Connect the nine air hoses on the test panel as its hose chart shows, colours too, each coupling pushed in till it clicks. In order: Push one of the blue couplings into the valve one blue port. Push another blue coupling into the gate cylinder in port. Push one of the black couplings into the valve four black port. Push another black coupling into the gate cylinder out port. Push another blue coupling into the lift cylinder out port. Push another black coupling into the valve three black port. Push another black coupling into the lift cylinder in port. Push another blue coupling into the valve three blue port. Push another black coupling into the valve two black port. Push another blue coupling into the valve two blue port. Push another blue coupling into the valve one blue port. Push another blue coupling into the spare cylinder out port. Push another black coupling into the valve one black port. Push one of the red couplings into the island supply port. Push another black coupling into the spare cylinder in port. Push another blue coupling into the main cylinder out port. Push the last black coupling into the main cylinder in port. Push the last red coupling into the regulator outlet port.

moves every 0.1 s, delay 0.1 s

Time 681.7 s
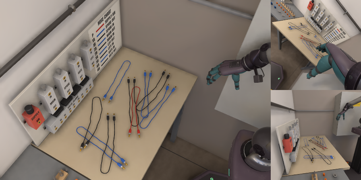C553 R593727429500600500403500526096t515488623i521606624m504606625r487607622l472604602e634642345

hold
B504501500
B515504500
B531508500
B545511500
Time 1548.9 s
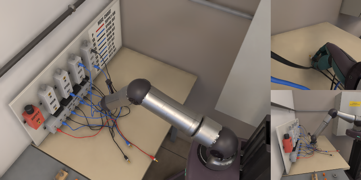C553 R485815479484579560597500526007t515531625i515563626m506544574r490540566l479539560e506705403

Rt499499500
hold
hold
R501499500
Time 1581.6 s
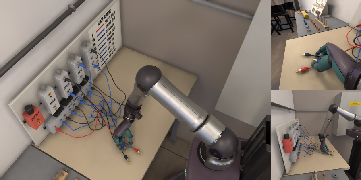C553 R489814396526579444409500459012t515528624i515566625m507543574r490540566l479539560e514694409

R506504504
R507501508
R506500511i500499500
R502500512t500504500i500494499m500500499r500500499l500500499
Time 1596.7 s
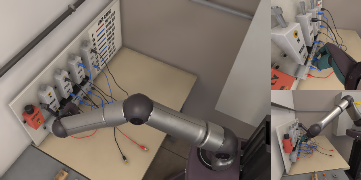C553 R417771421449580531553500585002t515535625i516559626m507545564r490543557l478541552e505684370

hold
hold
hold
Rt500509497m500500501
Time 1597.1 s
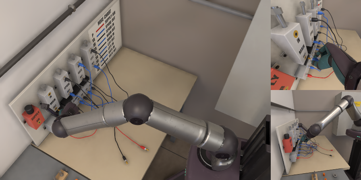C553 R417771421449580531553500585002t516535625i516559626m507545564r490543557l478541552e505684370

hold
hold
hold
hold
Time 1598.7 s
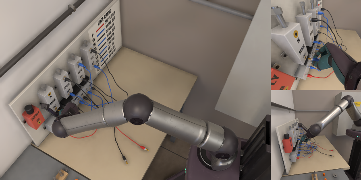C553 R417771421449580531553500585002t514535624i516559626m507545564r490543557l478541552e505684370

hold
hold
hold
hold
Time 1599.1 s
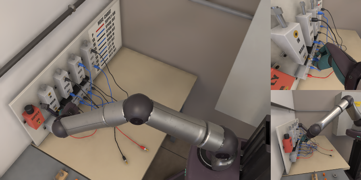C553 R417771421449580531553500585002t514535624i516559626m507545564r490543557l478541552e505684370

Rt502509498
hold
hold
hold
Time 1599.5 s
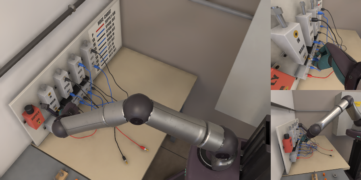C553 R417771421449580531553500585002t515535625i516559626m507545564r490543557l478541552e505684370

hold
hold
hold
hold
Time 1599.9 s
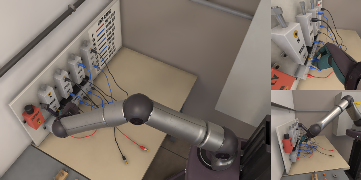C553 R417771421449580531553500585002t515535625i516559626m507545564r490543557l478541552e505684370

hold
hold
hold
hold
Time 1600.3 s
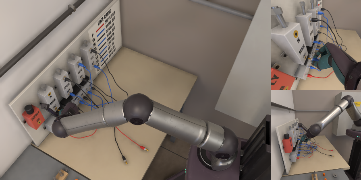C553 R417771421449580531553500585002t515535625i516559626m507545564r490543557l478541552e505684370

hold
hold
hold
R497498503499503498500
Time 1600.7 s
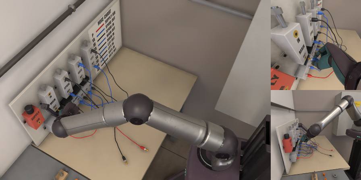C553 R417771421449580531553500585002t515534625i516559626m507545564r490543557l478541552e505684370

R494497504498505496500
R493497504498505495500
R494498503
hold
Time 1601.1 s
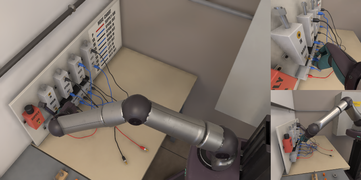C553 R415770422452582532556500583002t515534625i516559626m507545564r490543557l478541552e503687372

hold
hold
hold
R501499501
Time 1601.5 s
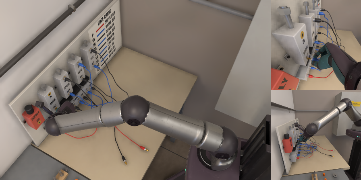C553 R414770422454583532557499582002t515534625i516559626m507545564r490543557l478541552e502689372

hold
hold
hold
hold
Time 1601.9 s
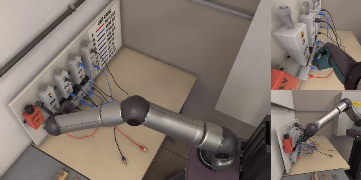C553 R414770422454583532557499582002t515534625i516559626m507545564r490543557l478541552e502689372

hold
hold
hold
hold
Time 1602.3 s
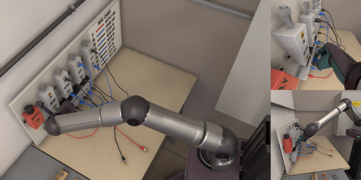C553 R414770422454583532557499582002t515534625i516559626m507545564r490543557l478541552e502689372

hold
hold
hold
hold
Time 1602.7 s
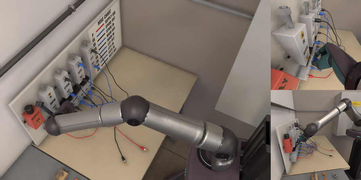C553 R414770422454583532557499582002t515534625i516559626m507545564r490543557l478541552e502689372

hold
hold
hold
hold
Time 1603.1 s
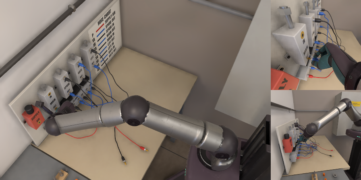C553 R414770422454583532557499582002t515534625i516559626m507545564r490543557l478541552e502689372

hold
hold
hold
hold
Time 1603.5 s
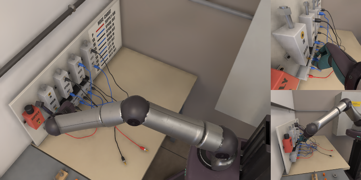C553 R414770422454583532557499582002t515534625i516559626m507545564r490543557l478541552e502689372

hold
hold
R501499501499500500500
R500499502
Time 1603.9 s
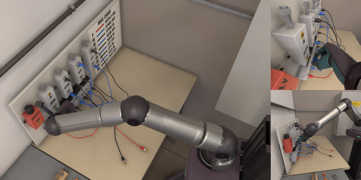C553 R414770422454583532557499582002t515534625i516559626m507545564r490543557l478541552e502689372

R499499503
R499499503
R499499502
hold
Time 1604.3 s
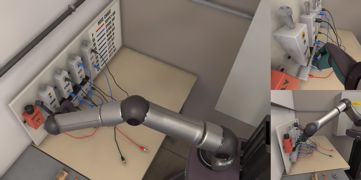C553 R414770422454583532557500582002t515534625i516559626m507545564r490543557l478541552e502690373

R501499501500499500500
R501499501
hold
R501499501500500500500
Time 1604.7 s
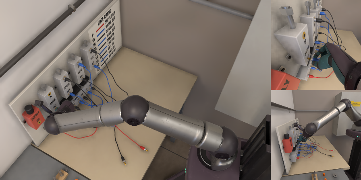C553 R413770423454583531556500583002t515535625i516559626m507545564r490543557l478541552e502690373

hold
hold
hold
Rt503510497
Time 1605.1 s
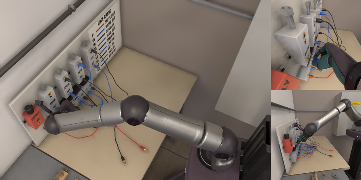C553 R413770423454583531556500583002t514535625i516559626m507545564r490543557l478541552e502690373

hold
hold
Rt503510497
R500499501t503511497i502489497m500500499
R499499501r500500499l500500499
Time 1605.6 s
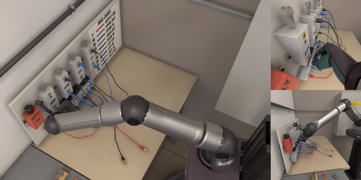C553 R413770423454583531556500583002t515535625i516559626m507545564r490543557l478541552e502690373

R499499501500501500500t503512496i502488496
Rt503513496i502486495
R499499501500501500500t503515495i502484494m500500499
R499499502500501500500t504517494i503482493
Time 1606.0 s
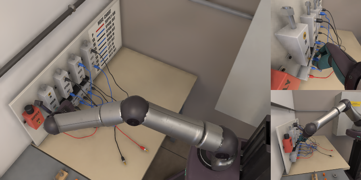C553 R413770423454583532557500582002t515535625i516559626m507545564r490543556l478541551e502690373

R499499502500502500500t504519493i503480492
Rt504521492i504479491
R498500502500503501500
Ri504479492l500501500
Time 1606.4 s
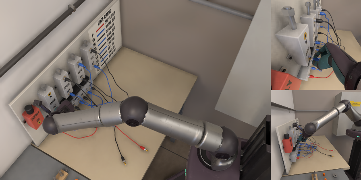C553 R413770423455583533558499581001t514536624i516558626m507545563r490543556l478541551e501692373

R497500502500502501500t505520493
hold
R496499502
Rt506518493i500477490
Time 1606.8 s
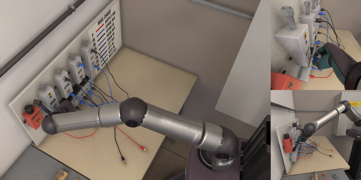C553 R413770423456583534560500580000t513538624i519560627m507545563r490543556l478542551e501693373

R496499502
Rt509517494
hold
Rt511516494i496477490
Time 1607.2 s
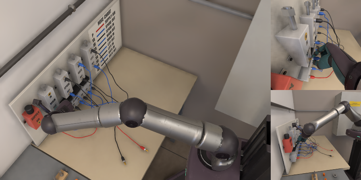C553 R412770424456583534561500580000t512539623i524558627m507545563r490543556l478542551e500694373

hold
Rt513517494
Rt514519493i503479492
hold
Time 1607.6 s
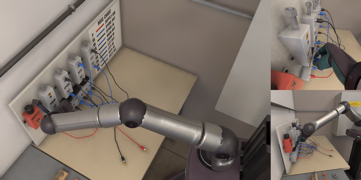C553 R411770423456583534560500580000t512536624i516559626m507545563r490543556l478542551e500694373

hold
Rt507520492i499477490
hold
Rt507519493
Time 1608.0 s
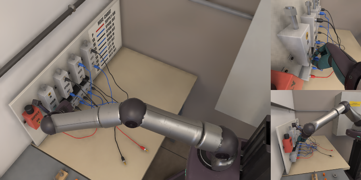C553 R411770423456583534560500580000t517536624i520558627m507545563r490543556l478542551e500694373

Rt505510497i503489496
R503499501t501500500i504500500
R505500500502501505500t501498500i504502500
R508502498504501513500t501496500i502504500
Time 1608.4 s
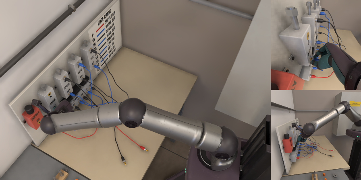C553 R411770423455583533560500580002t516535625i517559626m507545563r490543556l478542551e500694373

R512504496506501520500t501495500i500505500m500499503r500499502l500499502
R515505494507501524500t499496500i498504500m500499507r500497504l500499503
R516506493507501526500t498499500i497501500m499499509r500498506l501498505e507483471
R515506493507502527500i497499499r500499504l501499503
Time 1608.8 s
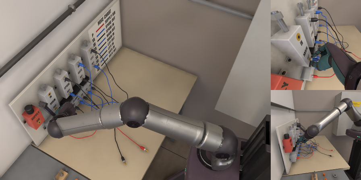C553 R413771423443573538560505580009t517530625i519564626m507544566r490541558l478541553e502688370

R513506494508502528500m500500504l501498503
R511505496508502528500m500500502r500500502l501498503
R508503498506501523500i499500500m500500502r500500502
Rr500500502l500500502
